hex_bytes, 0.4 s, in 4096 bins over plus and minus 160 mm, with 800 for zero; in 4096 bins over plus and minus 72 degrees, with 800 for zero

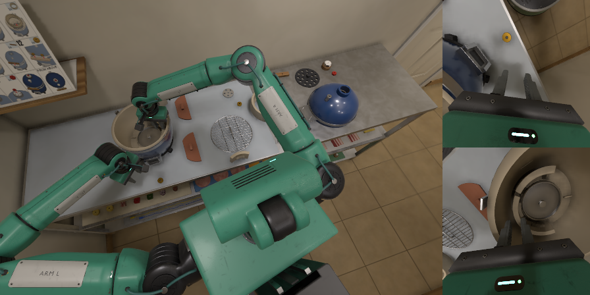R -277 783 460, 0 100 0, -100 0 6, 19. L -360 818 245, -1 100 -1, -37 -1 -93, 34. Base. Camera 940, -1 91 41, 100 1 0

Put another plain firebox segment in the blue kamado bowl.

7DF7CA6288017FF893D3D8327E27FB8077FE823B04800800800
